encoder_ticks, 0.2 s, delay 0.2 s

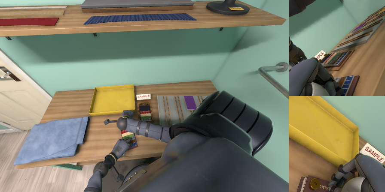R joints 3 14 -32 92 -26 -77 79, 464 -197 46, 4 -3 -100, 75 -66 5, 0, tips 20 44 122, 23 50 123, 6 61 126, -10 43 56, -22 42 51. L joints 1 12 -48 77 90 -29 -93, 315 -108 17, 11 -49 -86, -20 84 -50, 0, tips 21 -44 80, 17 -46 124, 6 -44 75, -10 -40 66, -22 -38 60. Torso joints 871. Base. Head -42 52. Camera 106 -50 796, 46 -41 -79, -67 -74 0
2082,2205,1680,3096,1756,1170,2948,0,20,44,122,23,50,123,6,61,126,-10,43,56,-22,42,51,2056,2181,1498,2919,3076,1719,985,0,21,-44,80,17,-46,124,6,-44,75,-10,-40,66,-22,-38,60,871,0,0,2048,1569,2639

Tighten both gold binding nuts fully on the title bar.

2082,2204,1679,3097,1755,1169,2948,0,19,63,112,20,40,119,5,42,118,-11,42,56,-21,42,51,2056,2181,1499,2915,3075,1720,982,0,21,-44,80,16,-47,124,7,-44,74,-10,-40,67,-22,-38,60,871,0,0,2048,1569,2638
